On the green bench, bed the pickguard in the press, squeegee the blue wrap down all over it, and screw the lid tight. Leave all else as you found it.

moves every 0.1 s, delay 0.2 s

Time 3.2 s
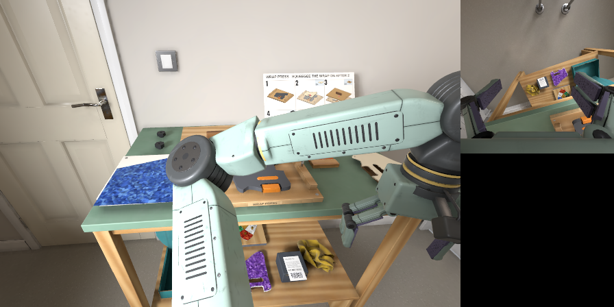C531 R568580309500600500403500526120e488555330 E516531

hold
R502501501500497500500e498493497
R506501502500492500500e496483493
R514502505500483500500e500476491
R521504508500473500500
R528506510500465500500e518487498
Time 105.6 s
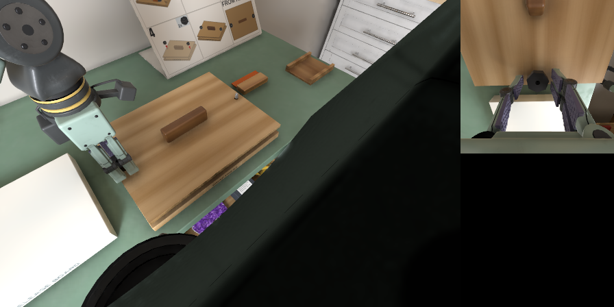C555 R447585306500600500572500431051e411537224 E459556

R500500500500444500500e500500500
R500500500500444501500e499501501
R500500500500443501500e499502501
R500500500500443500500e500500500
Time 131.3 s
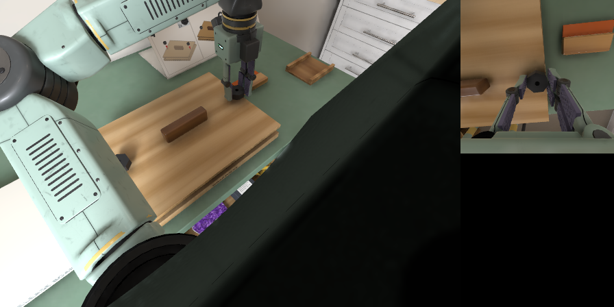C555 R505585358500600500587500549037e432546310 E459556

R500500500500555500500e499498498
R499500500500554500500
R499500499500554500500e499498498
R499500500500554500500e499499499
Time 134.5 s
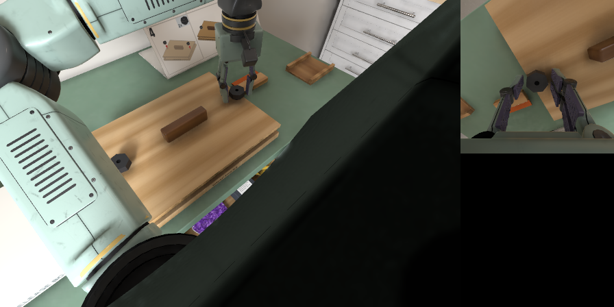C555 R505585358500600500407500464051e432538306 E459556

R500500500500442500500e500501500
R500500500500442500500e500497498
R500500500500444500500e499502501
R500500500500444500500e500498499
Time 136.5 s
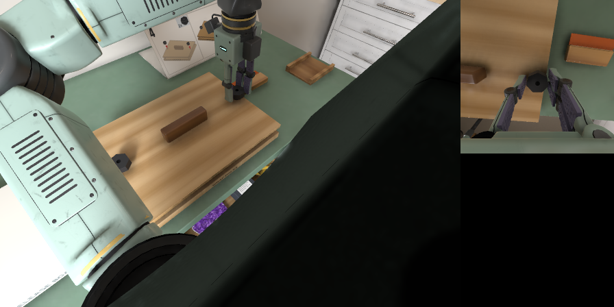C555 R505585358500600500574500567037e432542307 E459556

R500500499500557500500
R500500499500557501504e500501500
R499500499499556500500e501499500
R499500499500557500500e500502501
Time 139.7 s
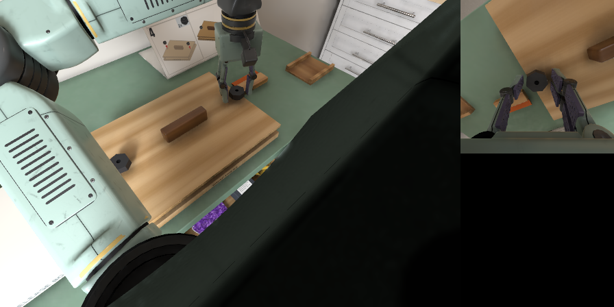C555 R505585358500600500411500455051e432538306 E459556

R500500500500443500500e500501500
R500500500500443500500e500499499
R500500500500443500500e500500500
R500499500500442500500e499502501
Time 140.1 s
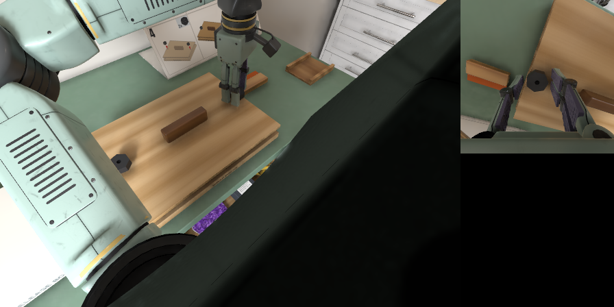C555 R505586358500600500473500404051e432538306 E459556

R500500500500443500500e500501500
R500500500500444500500e500501500
R500500500500444500500e500499499
R500500500500443500500e500500500
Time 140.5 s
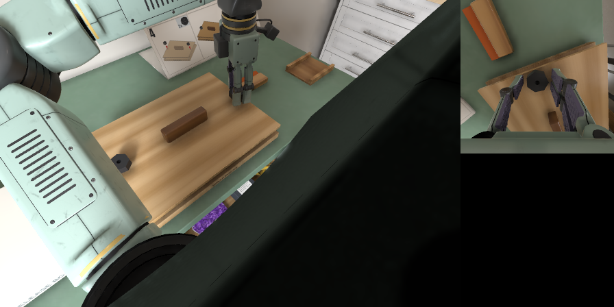C555 R505585358500600500545500411051e432538306 E459556

R500500500500442500500e500498499
R500500500500443500500e500500500
R500500500500443500500e500499500
R500500500500444500500e500503502
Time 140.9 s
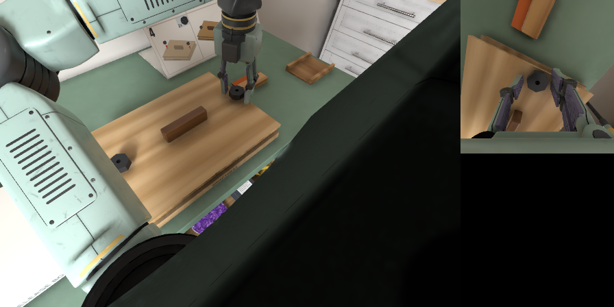C555 R505585358500600500596500473051e432538306 E459556

R500500500500444500500e501499500
R500500500500443500500e500502501
R500500500500450500478e500500500
R500500500500490500500
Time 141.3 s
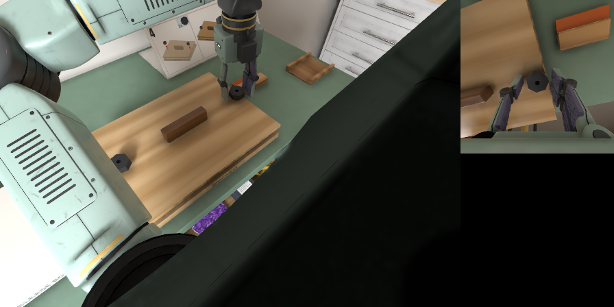C555 R505585358500600500585500553051e432538306 E459556

R500500500500531500500
R500500500500553500500
R500501500500557500500
R500501500500558500500
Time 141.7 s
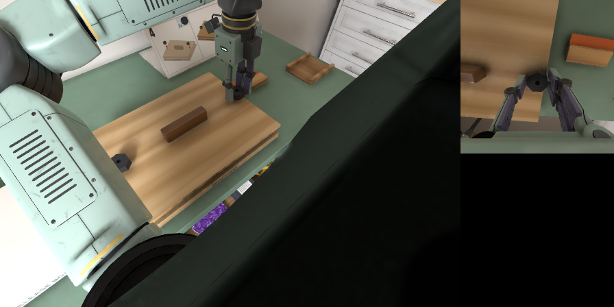C555 R505585358500600500573500568039e432540307 E459556

R500501500500558500500e500506503
R500500500500557500500
R499500500500557500500e500498499
R499500500500557500500
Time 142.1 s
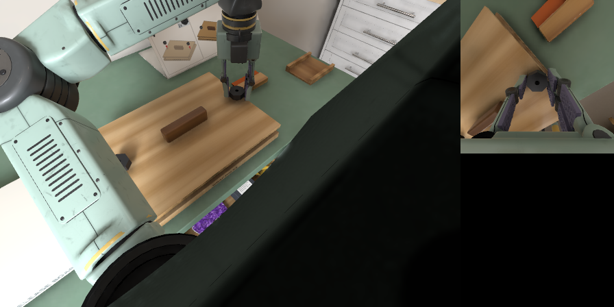C555 R505585358500600500600500491038e432546310 E459556

R499500500500556500500e500498499
R499500500500556500500
R499500500500557500500e500495498
R499500500500556501500
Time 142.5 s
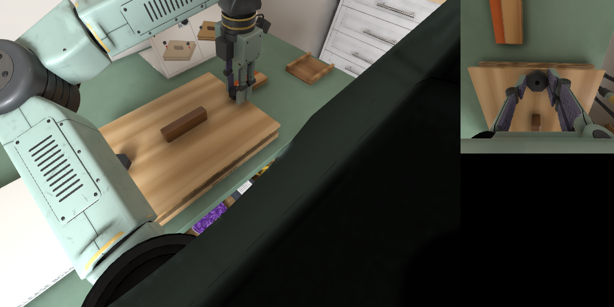C555 R505585358501600500560500420038e431547310 E459556

R499500500500557500500e500498499
R499500500500558500500e500500500
R499500500500557500500e500498499
R499500500500556500500e500500500
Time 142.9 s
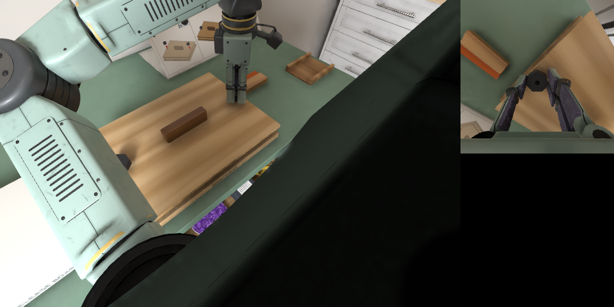C555 R505585358501600500481500402038e431547310 E459556

R499500500501556500500e500502501
R499500500501557500500e500500500
R499500500500557500500e500500500
R499500500500558500500e500497498
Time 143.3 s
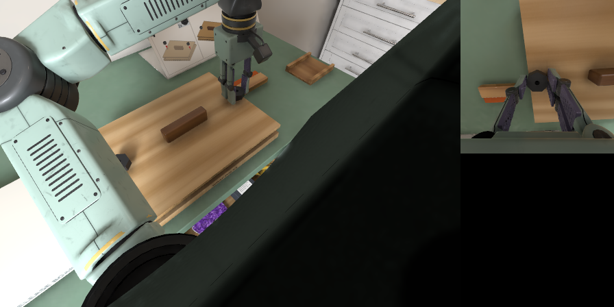C555 R505586358500600500415500448038e431547310 E459556

R499500500500558500500
R499500500500557500500
R500500500500553500500
R500500500500534500500
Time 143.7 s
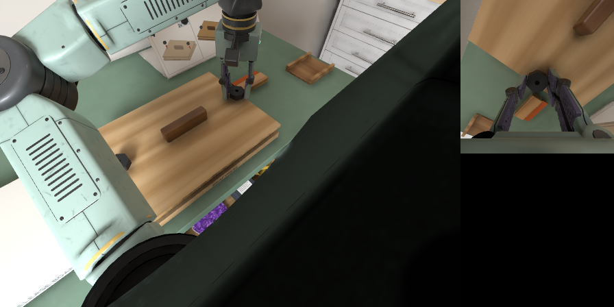C555 R505585358500600500404500528038e432547310 E459556

R500500500500513500500
hold
hold
R500500500500477500513
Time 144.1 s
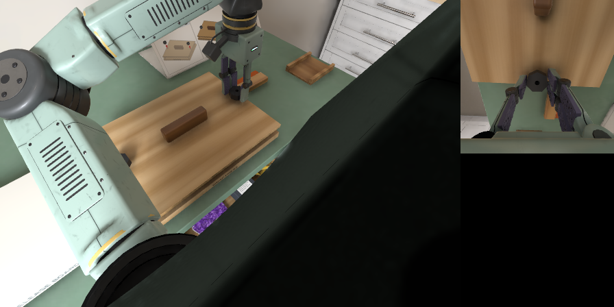C555 R505585358500600500430500572038e432552312 E459556

R500500500500453500500e498482492
R500500500500444500500
R500499500500443500500
R500500500500444499500
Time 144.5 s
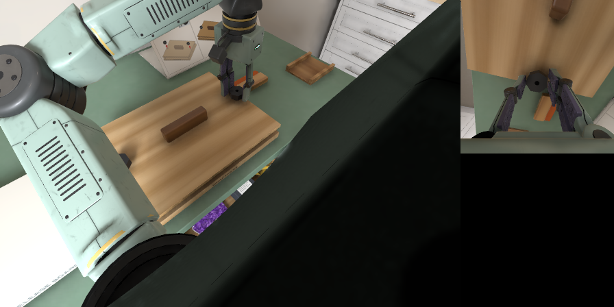C555 R505586358500600500411500546044e432549311 E459556

R500500501500443499500
R500499500500443500500
R500499500500444500500e501492496
R499500500500443500500e500497498
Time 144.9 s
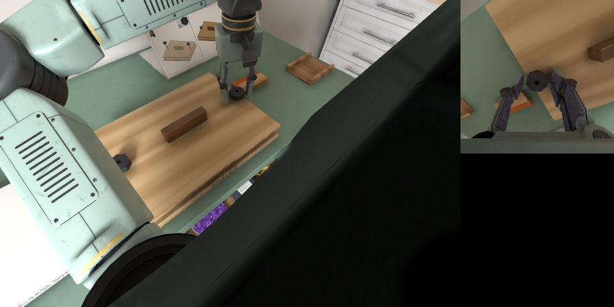C555 R505586358500600500407500464051e432541307 E459556

R500501500500442500500e499502500
R500500500500442500500e499504501
R500500500500443500500e499502500
R500500500500444500500e500500500
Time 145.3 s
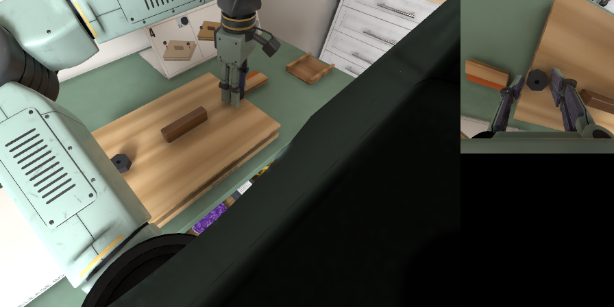C555 R505586358500600500464500407051e432538306 E459556

R500500500500445500500e500498499
R500500500500444500500e500500500
R500500500500443500500e500498499
R500500500500443500500e500500500
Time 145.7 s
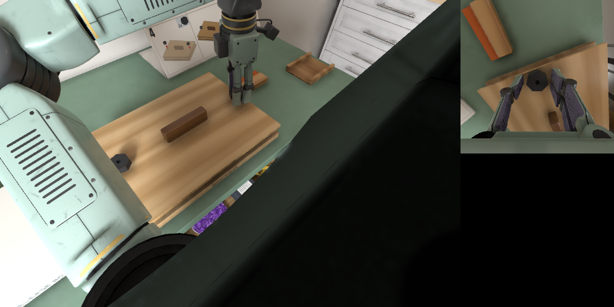C555 R505586358500600500544500410051e432538306 E459556

R500500500500443501500e501499500
R500500500500444500500e500504502
R500500500500443500500e500499500
R500500500500443500500e500501501
